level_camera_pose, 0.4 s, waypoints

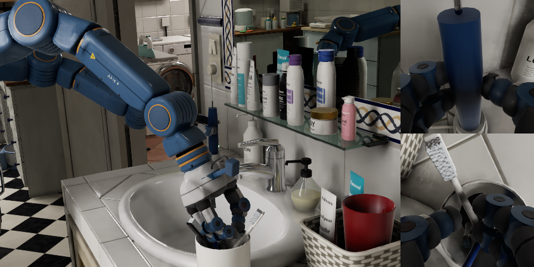R 28 401 851, 42 87 -26, -72 14 -68, 8, tips 0 -17 115, 15 14 116, -15 15 117. L 6 415 1562, 93 30 20, 21 0 -98, 23, tips 0 22 113, 15 -23 116, -15 -23 116. Camera 524, -1 27 96, 100 5 0
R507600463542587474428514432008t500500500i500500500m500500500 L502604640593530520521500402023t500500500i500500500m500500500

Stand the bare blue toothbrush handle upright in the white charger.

R507600463542587474428514432012t500499501i500501500m500501500 L501607640593530520521500402008t500483490i499518489m500515492
